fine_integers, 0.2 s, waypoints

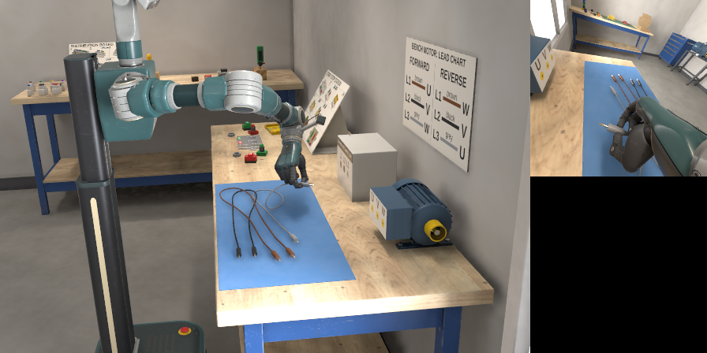R 535 -200 903, 27 -19 -94, -54 -84 1, 1, tips 18 34 106, 19 57 108, 6 45 63, -10 43 56, -22 41 51. Base. Camera 300 -1788 1502, 8 94 -33, 99 -9 -4
53534,-19953,90318,28801,-8374,4810,140,1771,3450,10587,1873,5675,10766,617,4504,6283,-1039,4291,5579,-2187,4146,5104,0,0,0

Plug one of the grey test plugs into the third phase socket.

54251,-15677,90497,29638,-6017,4948,18,1877,4102,10264,1975,5093,10465,620,4468,6309,-1063,4261,5578,-2143,4143,5102,-7,0,-1
